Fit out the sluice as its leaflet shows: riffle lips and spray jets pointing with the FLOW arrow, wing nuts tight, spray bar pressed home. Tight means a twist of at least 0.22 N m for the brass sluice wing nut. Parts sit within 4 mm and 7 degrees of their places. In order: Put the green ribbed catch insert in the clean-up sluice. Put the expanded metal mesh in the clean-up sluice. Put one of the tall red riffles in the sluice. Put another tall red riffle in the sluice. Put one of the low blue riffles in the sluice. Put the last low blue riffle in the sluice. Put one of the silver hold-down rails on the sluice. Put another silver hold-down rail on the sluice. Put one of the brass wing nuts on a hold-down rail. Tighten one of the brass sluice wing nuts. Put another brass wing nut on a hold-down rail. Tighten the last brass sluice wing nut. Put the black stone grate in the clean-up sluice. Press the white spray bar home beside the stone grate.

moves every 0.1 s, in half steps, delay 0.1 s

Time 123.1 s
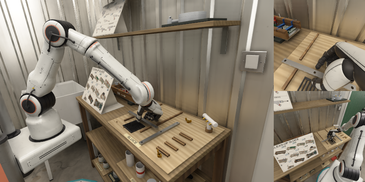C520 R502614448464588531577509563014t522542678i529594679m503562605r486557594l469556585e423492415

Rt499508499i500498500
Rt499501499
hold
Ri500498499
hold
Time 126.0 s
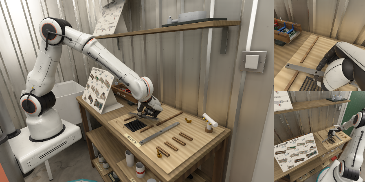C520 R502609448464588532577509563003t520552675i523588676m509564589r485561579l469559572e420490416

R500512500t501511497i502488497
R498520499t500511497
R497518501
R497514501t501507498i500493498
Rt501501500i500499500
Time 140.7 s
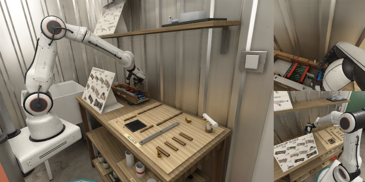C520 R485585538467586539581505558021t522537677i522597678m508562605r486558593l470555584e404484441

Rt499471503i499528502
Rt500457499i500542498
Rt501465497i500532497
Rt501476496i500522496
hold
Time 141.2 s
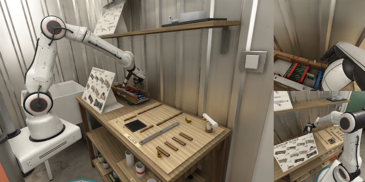C520 R485585538467586539581505558093t521489677i521644678m508562605r486558593l470555584e404484441

hold
hold
hold
hold
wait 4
R510494485498506499500t500510501i500488502
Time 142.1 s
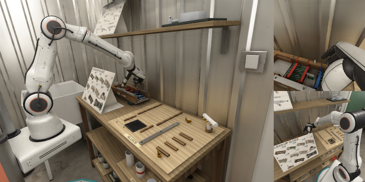C520 R485585538467586539581505558100t522484675i521648676m508562605r486558593l470555584e404484441

R522492469496512498500t500515501i500483502
R538494452495520497500t500516501i500483501
R546498440492524498500t500513500i500487500
R546500427490528497500t500514500i500487500
R543500419488530496500t500514500i500486500
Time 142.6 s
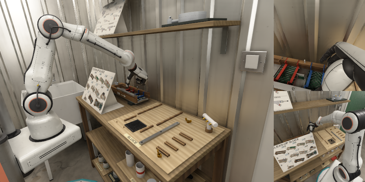C520 R495585527474588540590506544068t522505676i521626678m508562605r486558593l470555584e402483437

R533500420486530497500t500513500i500487495
R527500424486528497500t500510497i500487488
R523498431488526496500t500509491i502488480
R520498434489524499500t501510483i502489485
R520498434487522498500t500506487i501497492
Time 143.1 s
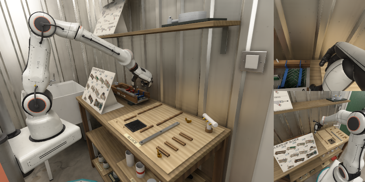C520 R505585506486592537598507518036t522525670i523602660m508562605r486558593l470555584e396481432

R517500435487522498500t500504490i500497498
R517500435487524498500t501505493
R516498432487524500500t501504495i500497500
R518498428487526500500t501503498
R519498422487528500500t500502500i500499500
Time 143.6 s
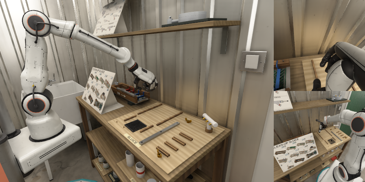C520 R511585486495595530599508492025t523534655i524597657m508562605r486558593l470555584e393480430

R519500418487528500500t500502500
R520502411486532502500t500502500
R522502408484534501500
R523504404484534501500
R520508407483534503500
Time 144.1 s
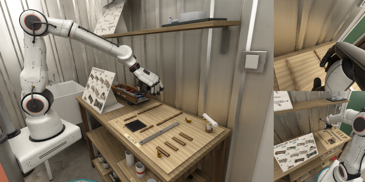C520 R517585464501598521594506465022t523536655i524597657m508562605r486558593l470555584e394480429

R519512404483536503500
R517516403485536504500
R514526402485534504500
R507536405485534504500
R501548409487532504500
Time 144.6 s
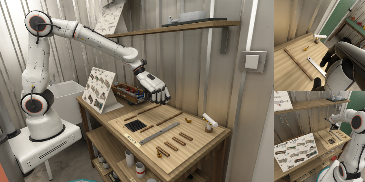C520 R523591437503600509577504437022t523536655i524597657m508562605r486558593l470555584e402482428

R497558418489528504500
R491562428489524504500
R489552445492518503500
R490544462493514501500
R494532477
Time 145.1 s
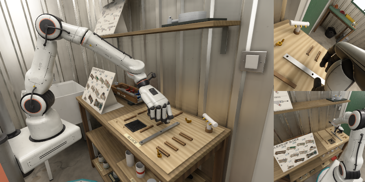C520 R522606418500600502561501421022t523536655i524597657m508562605r486558593l470555584e411486428

R498518495497502501500
R498508499
hold
hold
hold
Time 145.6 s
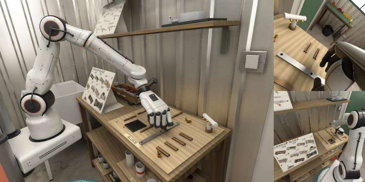C520 R521610416500600500559500420022t523536655i524597657m508562605r486558593l470555584e413487428

hold
hold
R498498504
hold
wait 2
R502514501
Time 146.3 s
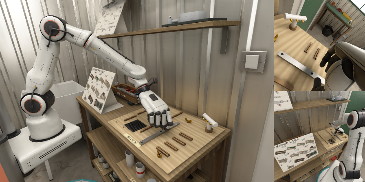C520 R521610416500600500559500420022t523536655i524597657m508562605r486558593l470555584e413487428

R505530503501500498500
R506538505
R505536503
R504526502
R502514501
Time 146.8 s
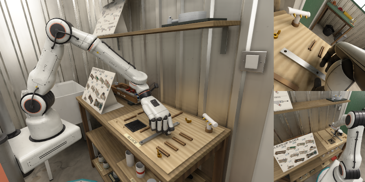C520 R523619417500600501559500420022t523536655i524597657m508562605r486558593l470555584e419490429

hold
hold
hold
R498500499
R498502499
R498504499
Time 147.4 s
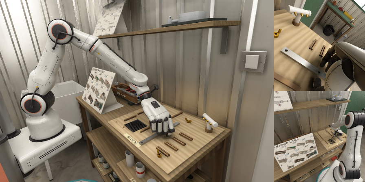C520 R524620417500600501559500420022t523536655i524597657m508562605r486558593l470555584e420490429

hold
R497502501
R497498501
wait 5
R500500500i500499500
Rt501502500i501497500
Rt501505500i501495500
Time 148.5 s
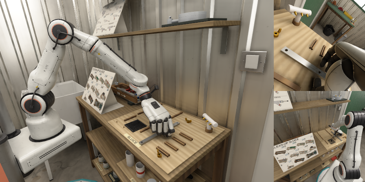C520 R524620417501600501559500420021t524537655i524596656m508562605r486558593l470555584e420490429

hold
Ri500495500
Ri500495500
Rt500502499i500495500
Rt500502499i500495500
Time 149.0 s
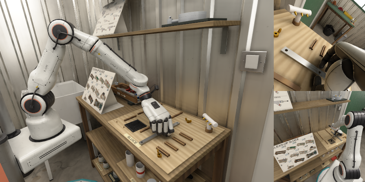C520 R524620417501600501559500420013t524542655i525589656m508562605r486558593l470555584e420490429

Rt500503500i500495500
Rt500503500i501495500
Rt500503500i501495500
Rt500504500i501495500
Rt500504500i499500500
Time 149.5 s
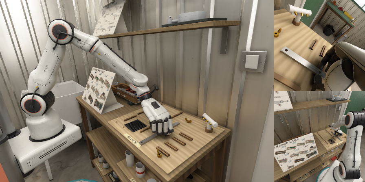C520 R524620417501600501559500420005t524546655i526583657m508562605r486558593l470555584e420490429

Rt500502499i500497499
Rt501508496i501490495m500500496r500500497l501501497
Rt502515493i503483491r500500496l501501496
Rt502517492i503483490m500500495r500500496
Rt502519492i504482490m500500495r500500496l501501496
Rr500500496
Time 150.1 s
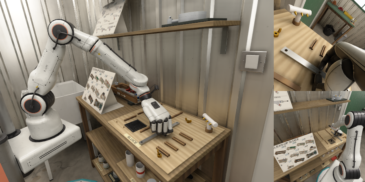C520 R524620417500600501559500420003t525548654i526582656m509562599r486558589l470557580e420490429

Rm500500496r500501496l500501497
R498496499i500482490m501500496r500501496l500501497
R497490501
R497480501m500500496r499501496l500501497
R500474500
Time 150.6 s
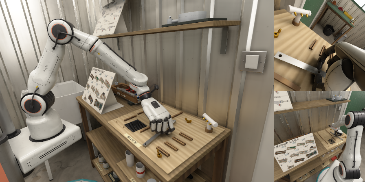C520 R523618417500600501559500420002t524548655i532581657m509562593r486559583l470558575e419490429

R500476500t503518491i497482489m500501497r499501497l500501497
R498480499
R498486499t505518490m500502498r500502498
hold
hold
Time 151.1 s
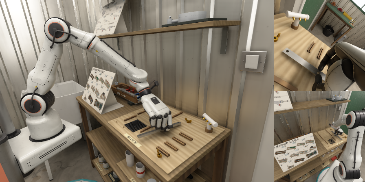C520 R524614417501600501559500420004t524547656i526581657m509564589r486560579l469559572e417488429

R498480508498498499500t504520489i503483490
R498460517499494497500
R498442535500488496500
R499436551501482494500
R496432570500476491500
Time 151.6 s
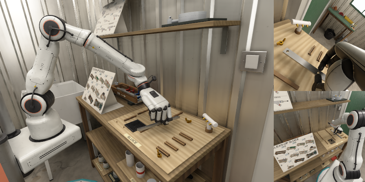C520 R524604424504600500566498425004t525547656i526581657m509564589r486561579l469559572e409485429

R493434581500470491500
R487448592502466492500
R484462599504464493500
R479474604503462495500
R477482603503462495500
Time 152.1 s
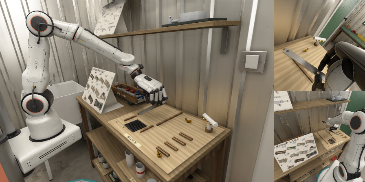C520 R520591450511599502586492449004t525547656i526581657m509564589r486561579l469559572e397481430

R476488606502460496500
R477490605504462497500
R476494606504462500500
R477496605504460502500
R475496608504460502500
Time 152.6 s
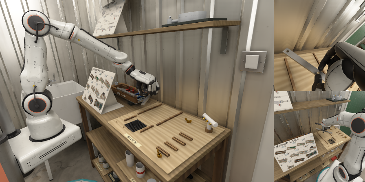C520 R514589479511599507598490483004t525547655i526581657m509564589r486561579l469559572e392480432

R475498604504462502500
R477498603503462504500
R478498601502464505500
R479500595502466505500
R481500587502468505500
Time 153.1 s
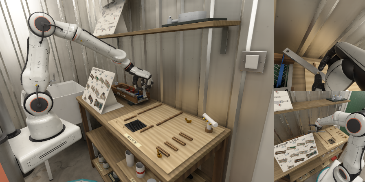C520 R507589507506599509598493517004t525547655i526581657m509564589r486561579l469559572e395481437

R482498580501472507500
R484496577501474507500
R484498581501472507500
R483500583501472507500
R482498589501472507500
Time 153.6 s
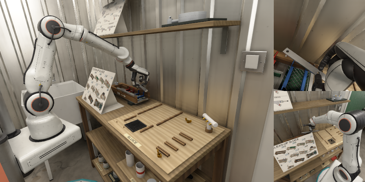C520 R501589529497600507591499542004t525547655i526581657m509564589r486561579l469559572e402485445

R481498596500470509500
R480500597499472511500
R480504593500476509500
R485512575499480506500
R488522550500486504500
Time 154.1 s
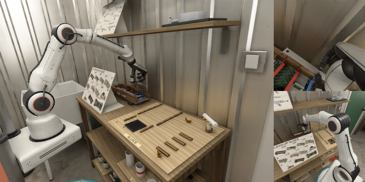C520 R495590554489599501578508563004t525547655i526581657m509564589r486561579l469559572e410493458

R495522524503494504500
R500516509504498502500
R503508499
hold
hold
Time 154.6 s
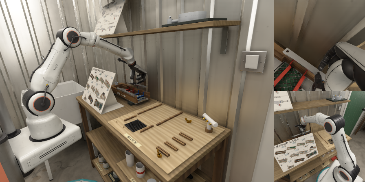C520 R494594557488599502575508566004t525547655i526581657m509564589r486561579l469559572e412495460

Rt502520488i503483491
R505502498503500504500
R508504502504500506500
R510506503
R500496496498500499500
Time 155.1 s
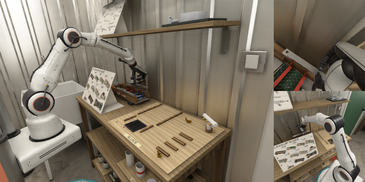C520 R494595558486599504574508566004t525547655i526581657m509564589r486561579l469559572e413496461

Rt502519490i504482489
hold
hold
hold
hold
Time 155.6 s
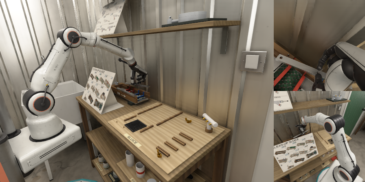C520 R494594557487599502574509566003t525548655i530581658m509564589r486561579l469559572e412495460

R498492499
R498486499
hold
hold
hold
hold
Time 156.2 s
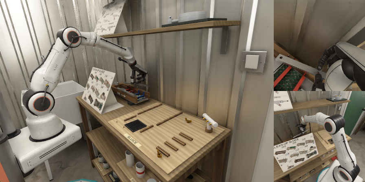C520 R494593557486599502574509566003t525548655i530581658m509564589r486561579l469559572e412495460

R500498496504508497500t504518491i500482488
R501500494506518496500
R502500496509524496500
R508500497509526496500t503520490i504484490
R508500497506520496500
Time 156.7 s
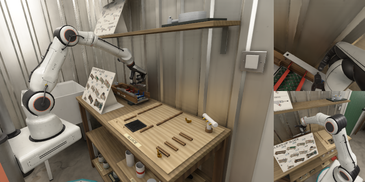C520 R495594557490599510584503554005t526546656i527579657m509564589r486561579l469559572e409493459

R507498499505512498500
R504496502
hold
Rt503521489i498485490
hold
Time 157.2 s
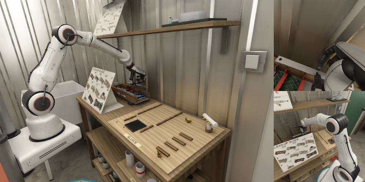C520 R495594557492599514587500549004t526546656i532578657m509564589r486561579l469559572e408492458

R502494501
R496492496497500501500
R489490490
R482488482
R483486476500500500500
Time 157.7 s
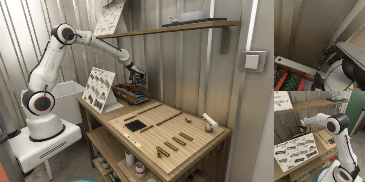C520 R493593555492599513587501549004t526546656i532579657m509564589r486561579l469559572e406491456

R498480472
R517478466503500499500t504521488
R537474454504500497500
R548472439504500496500
R558470424505502494500
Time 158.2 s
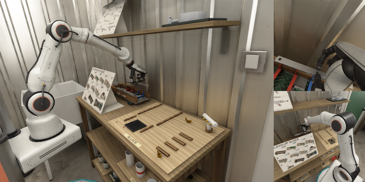C520 R500587545495599515587497549004t527547655i532580657m509564589r486561579l469559572e405487450

R563470415505502494500
R565476412504500496500
R563482411502500496500t504520490i497483488
R561490410
R557494408
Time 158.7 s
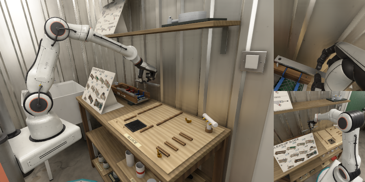C520 R518582522499598519587492548004t527547655i533580657m509564589r486561579l469559572e408486441

R555504404495500502500
R551512407493500505500
R543528405493500510500
R533542407493500510500
R524554412493500510500t505520490i497482488
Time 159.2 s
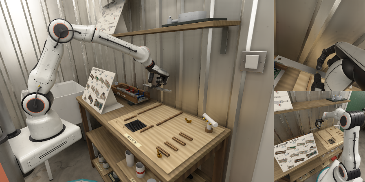C520 R531588496493599513587500549004t527547655i533580657m509564589r486561579l469559572e417490436

R515562418493500510500
R509568424493500510500
R507564432496500509500t506521489i502485490
R504556444496500507500
R503544459497500505500
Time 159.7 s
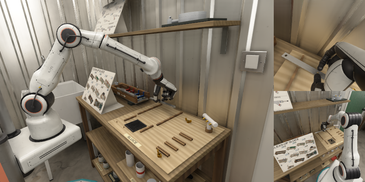C520 R535606476483598509587510549004t528548655i529581657m509564589r486561579l469559572e427495432

R499528479i500483489
R498518490
R498506499498500499500
Rt503520490i502484490
R497496501
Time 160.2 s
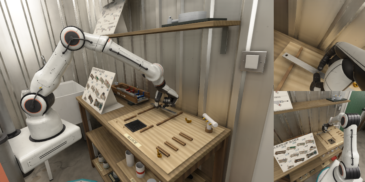C520 R535611473482598508586512549004t531548655i527581657m509564589r486561579l469559572e430497432

hold
hold
hold
R498502499
R498506499
R498512499t501519490i502483489
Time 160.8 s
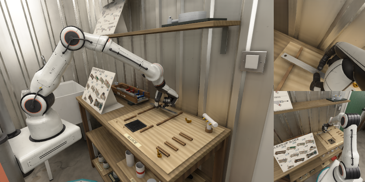C520 R535612473482598507586512549003t531548655i528581657m509564589r486561579l469559572e430498432

R496514500
R496514500
R498508499
R498504499t500518490i499482488
R498502499t500514493i498485491
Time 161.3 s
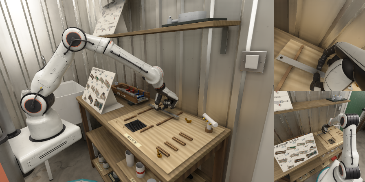C520 R535616473482598508586512549003t530548655i531581658m509564589r486561579l469559572e431499432

Rt500505498i499495498
Rt501500500i503501501
Rt501499500i504502501
R497500501t500498499i502503500
Rt500497500i500503500
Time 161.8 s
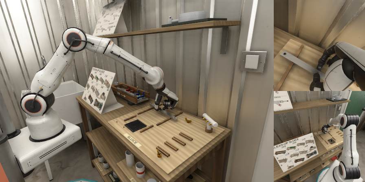C520 R535616473482598508586512549005t531547655i531582658m509564589r486561579l469559572e431499432

Rt499495500i499507500m500499504r500499502l500499502
Rt496491500i497512500m500499508r500495505l501496504
Rt495491500i497512499m500499508r500498508l501497507
Rt496495500i496508499m500500509r500499505l501499505
Rt497499499i496503499m500499507r500500503l501500503
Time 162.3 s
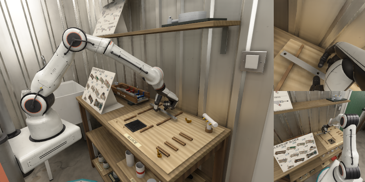C520 R535616473482598507586512549022t526536655i527597657m509563599r486558587l469556578e431499432

Rm500499506r500500503l500501504
Rt499500500r500500503l500501504
Ri499500500m500500502r500500503l500500502
Rr500500503l500500502
Rr500500503
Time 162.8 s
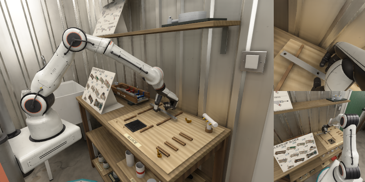C520 R535616473482598507586512549022t524536655i524597656m509562605r486557591l469556582e431499432

Rr500500503l501499502
hold
hold
R498482499
R498466499
